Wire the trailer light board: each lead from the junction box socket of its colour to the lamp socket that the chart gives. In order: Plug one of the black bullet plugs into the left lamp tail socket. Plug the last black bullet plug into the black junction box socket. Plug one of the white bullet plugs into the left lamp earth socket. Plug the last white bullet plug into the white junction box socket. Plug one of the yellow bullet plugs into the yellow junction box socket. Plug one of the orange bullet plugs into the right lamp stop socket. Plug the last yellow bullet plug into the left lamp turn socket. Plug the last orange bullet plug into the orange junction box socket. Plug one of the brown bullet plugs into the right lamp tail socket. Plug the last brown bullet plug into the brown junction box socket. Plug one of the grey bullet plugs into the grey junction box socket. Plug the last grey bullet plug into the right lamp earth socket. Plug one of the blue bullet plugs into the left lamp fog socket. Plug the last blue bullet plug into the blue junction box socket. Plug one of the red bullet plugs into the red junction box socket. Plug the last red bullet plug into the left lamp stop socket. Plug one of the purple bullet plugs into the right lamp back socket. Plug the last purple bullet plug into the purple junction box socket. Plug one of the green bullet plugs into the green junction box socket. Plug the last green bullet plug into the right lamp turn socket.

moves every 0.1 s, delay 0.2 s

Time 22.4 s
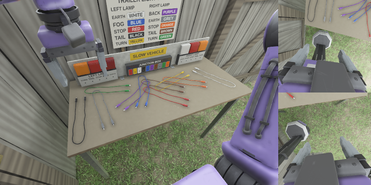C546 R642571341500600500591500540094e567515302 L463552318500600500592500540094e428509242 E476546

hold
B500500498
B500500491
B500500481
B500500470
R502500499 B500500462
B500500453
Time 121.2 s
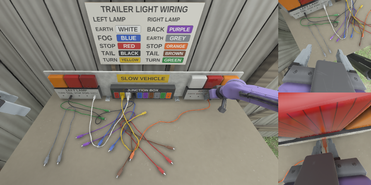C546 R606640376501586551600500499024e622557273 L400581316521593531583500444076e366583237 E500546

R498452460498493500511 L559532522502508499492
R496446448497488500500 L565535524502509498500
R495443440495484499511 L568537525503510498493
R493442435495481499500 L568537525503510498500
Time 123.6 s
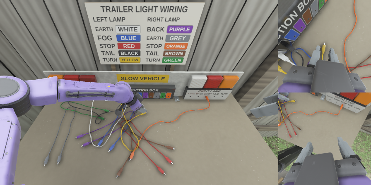C546 R602580313480593532584500554081e634582234 L506640355544587523545500410029e415558305 E500546

L500505501
L501513501
L502523502
L503530502
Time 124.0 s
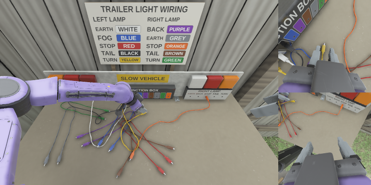C546 R602580313480593532584500554081e634582234 L506640355545586523545500410029e414558305 E500546

L503529502e507517505
L502524501
L501514501
L500506500500500500471
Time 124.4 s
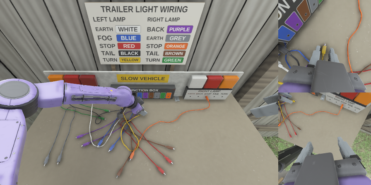C546 R602580313480593532584500554081e634582234 L507648355545586522544500410029e417562306 E500546

hold
hold
hold
L500499500
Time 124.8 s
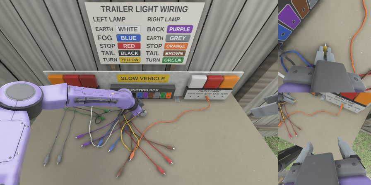C546 R602580313480593532584500554081e634582234 L507651356545586522545500410011e418564307 E500546

L500491500
L498481500
L491466501500498500500
L481456501500495500500
L464451502500491500500e467471480
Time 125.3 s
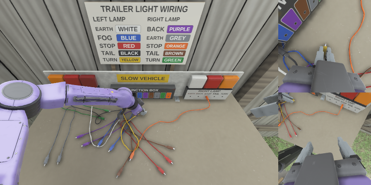C546 R602580313480593532584500554081e634582234 L507648356545586522545500411011e417563306 E500546

L449452503500487500500e457473473
L437454504500485500500e451475466
L431455505500483500500e451479462
L429456505500483500500e453483459
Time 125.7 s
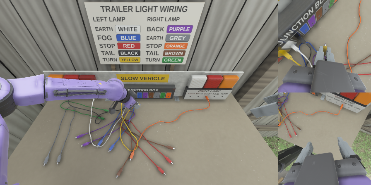C546 R601580313480593532584500554081e633582234 L495633357543586527554500416011e408554301 E500546

L429459505499482500500e456488458
L428466505499482500500e460494458
L427474505499482500500e463500459
L425485505499481501500e466507461
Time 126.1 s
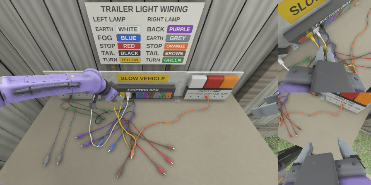C546 R602580313480593532584500554081e634582234 L473619358537586535569500427011e393548288 E500546

L423494505499481501500
L422505505500480501500
L421514505500480500500
L420522505500480500500
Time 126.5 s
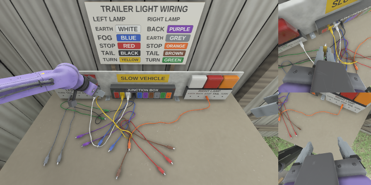C546 R602580313480593532584500554081e634582234 L449613360529586541582500443011e381549276 E500546

L419527505500480500500e480527472
L419529505500480501500e483527474
L419530505499480501500e486527477
L420530504499480501500e490522481
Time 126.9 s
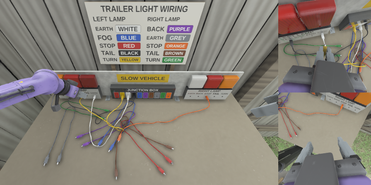C546 R602580313480593532584500554081e634582234 L423620362520586547593499463011e373556265 E500546

L421530505500480500500
L427529507500481500500
L436528509500484501500
L451526515500488501500
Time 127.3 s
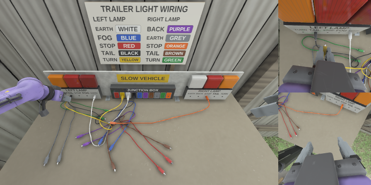C546 R602580313480593532584500554081e634582234 L398630363509586550599499484011e369564258 E500546

L467523519500492501500
L482518520
L493513517
L498507511
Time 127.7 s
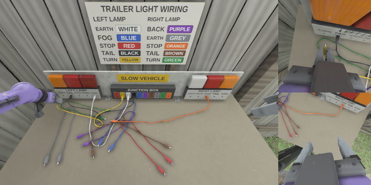C546 R602580313480593532584500554081e634582234 L382638368502587550600499497011e370565261 E500546

hold
hold
hold
hold
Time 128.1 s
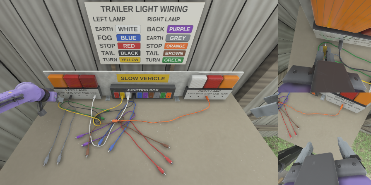C546 R602580313480593532584500554081e634582234 L381641372501587550600500498011e372563266 E500546

L499500504501499500500
L499499508
L499499512
L500499513
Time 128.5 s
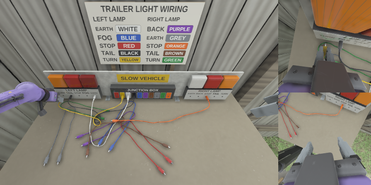C546 R602580313480593532584500554081e634582234 L381641372501586551600500499011e372563266 E500546

L500499515501500501500
L500499516502500501500
L500500518503500500500
L500500520504500500500
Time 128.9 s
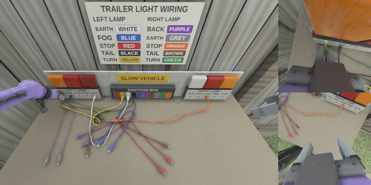C546 R602580313480593532584500554081e634582234 L380641376501586551600500499011e374562270 E500546

L499500519
L499500516503499500500
R500502504 L500499507501499500500
R500501503 L500499501500499500500
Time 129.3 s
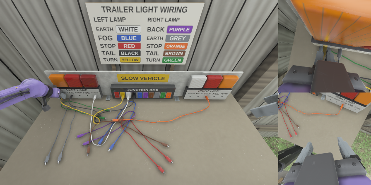C546 R601580313480593532584500554081e634582235 L381641380501586552600500499012e376562275 E500546

L500499500
L500499500500500500500
R500500501 L500499500
hold
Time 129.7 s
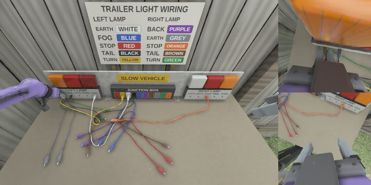C546 R602580313480593532584500554081e634582234 L381641379500586551600500499011e376562273 E500546

hold
hold
L500499500500500500512
hold
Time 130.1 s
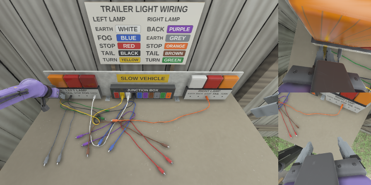C546 R602580313480593532584500554081e634582234 L380641378500586551600500499011e376562273 E500546

hold
L500500500
R493503501500499500496 L500496497
R482508504501496500500 L500488493e494501489
R464516508501493501490 L501476484500501500503
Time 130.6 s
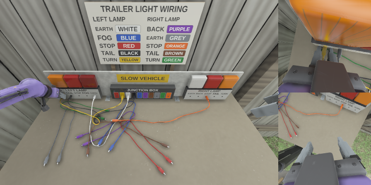C546 R601580313480593532584500554081e634582234 L380640378500586551600500499023e376562273 E500546

R446524512502489501500 L504462472499503500500
R432529515502486501493 L509451459498508500511
R425532516502484501500 L515445448497512500500
R423533517502483502493 L520443440496516500511
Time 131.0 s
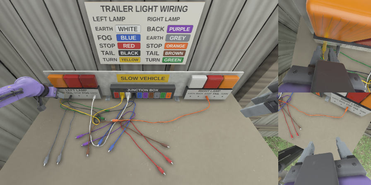C546 R592584315478592531581500559071e634580235 L381634374501586551600500498026e372562266 E500546

R423534517502483503500 L523443436495518501500
R423535517502484503494 L524442434494520501510
R423535517502484503500 L524442434494520502500
R422534517502484502493e476452557 L524442433494520502511
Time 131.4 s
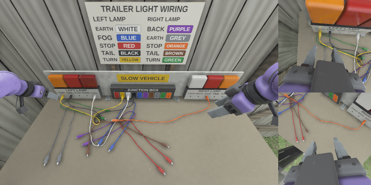C546 R568594321471592528569500572057e634569243 L386616357508588547599500484048e366570248 E500546

R422534517502483503500 L523442433495520502500
R422534517502483503494 L521445435495519502510
R422534517502483503500 L519449441495518502500
R422534517502484503493e449487567 L516459451495515502500
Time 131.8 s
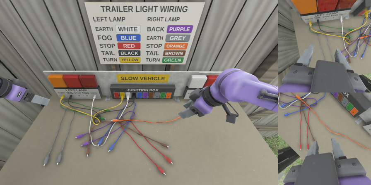C546 R544606327465591523555500583044e627553260 L394597335515590540593501463069e366582239 E500546

R421534517502484503500e445499565 L512470465496511502500
R421534517501484504500 L508481478497507501500
R421534516501483504500
R422534516501483504500
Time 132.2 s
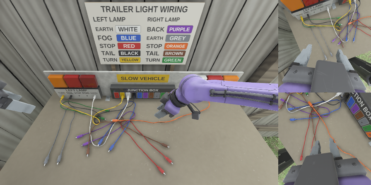C546 R519617333460590518539500592031e611547282 L399583318520592534585501448079e366583237 E500546

R422534516501484503500e436529544
R423533516501484503500e434535538
R424532516501485503500e434540531
R434528513501487503500e442538522
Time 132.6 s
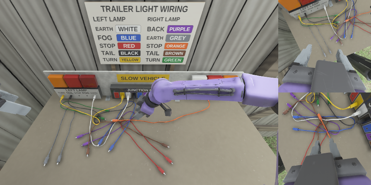C546 R494628338454588510521500598031e591552299 L400580316520593532584501445079e366582237 E500546

R449522510501490503500
R467514506501493502500
R483507503
hold
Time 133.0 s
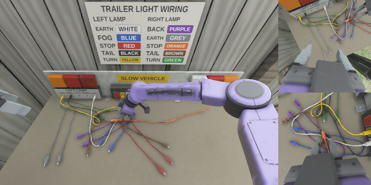C546 R472638342451587503506500600031e572564308 L400580316520593531584500445079e366582237 E500546

hold
hold
R510498500500502500497
R522495500500503500493
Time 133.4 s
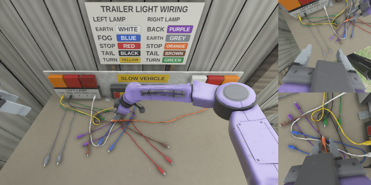C546 R468639343450587502503500600031e568567309 L400580316520593531583500445079e366582237 E500546

R541490500500506500500
R556488499500508501495e551484487
R567489499500509500500e560485481
R570494498500509500500e561490477
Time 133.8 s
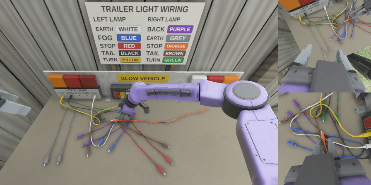C546 R476638343450587504507499600018e574565308 L400581316521593531583500445079e366582237 E500546

R567501498500509500500e554494476
R561508498499508500500e548500476
R547511499499507500500e535503481
R533511499e525506486
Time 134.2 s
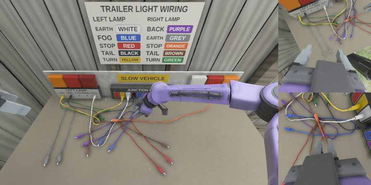C546 R497636343451586509517499599019e592560301 L400580316521593531583500445079e366582237 E500546

R518508499e512503493
Re505502497
hold
hold
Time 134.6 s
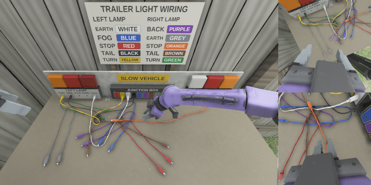C546 R508639342451586511522500598019e602562296 L400580316520593531583500445079e366582237 E500546

R501500500500501500500
hold
hold
hold
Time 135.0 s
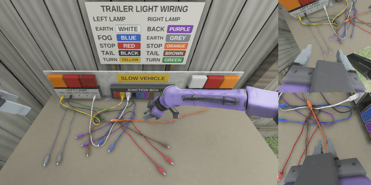C546 R509639342451587511522500598019e602561295 L400580316520593531583500445079e366582237 E500546

R499507500
R498515500
R498525500500499500500
R497531500
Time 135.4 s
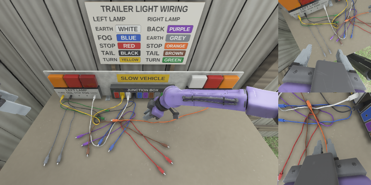C546 R509640342451587512523500597019e602561295 L400580316520593531583500445079e366582237 E500546

R498528500
R498521500
R499511500
hold
